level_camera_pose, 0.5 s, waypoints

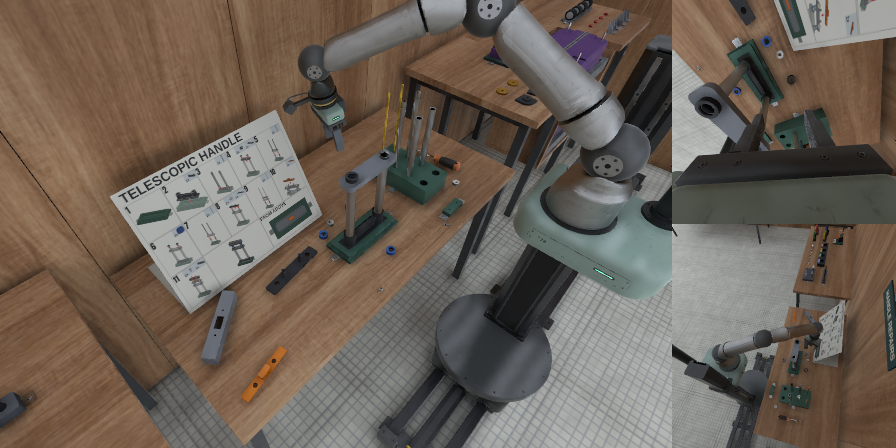R -3 635 879, 19 98 9, -44 0 90, 54. Base. Camera 1633, 0 74 67, 100 0 0
R499659470519598509456500590054 B500500500

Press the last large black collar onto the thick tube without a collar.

R507698480520598507467500594054
